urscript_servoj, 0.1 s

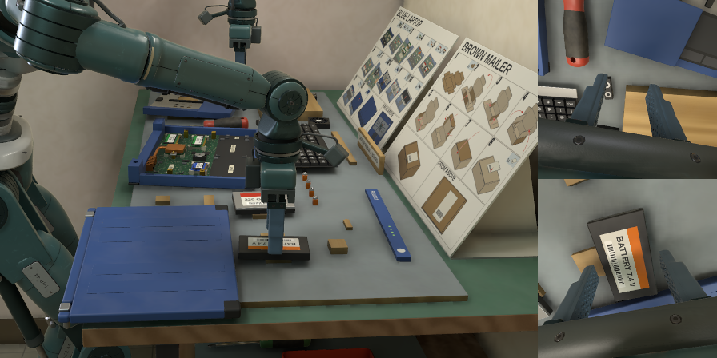R joints 74 92 -93 96 -91 72 -157, 345 -539 48, 0 0 -100, -32 -95 0, 68. L joints 101 28 -110 88 -79 75 -146, 506 123 123, 0 0 -100, 38 92 0, 44. Torso joints 420. Base. Camera 3 -1402 506, 33 87 -37, 94 -34 3
servoj([1.2936, 1.6032, -1.6155, 1.6704, -1.5936, 1.2492, -2.7461]) # right
rq_move(98) # right
servoj([1.7645, 0.4841, -1.9269, 1.5303, -1.3832, 1.3133, -2.5411]) # left
rq_move(154) # left
set_torso([0.420])
set_base([0.000, 0.000, 0.0000])

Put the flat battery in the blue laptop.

servoj([1.2741, 1.5920, -1.6287, 1.6594, -1.5954, 1.2163, -2.7540]) # right
set_base([0.000, 0.000, -0.0003])
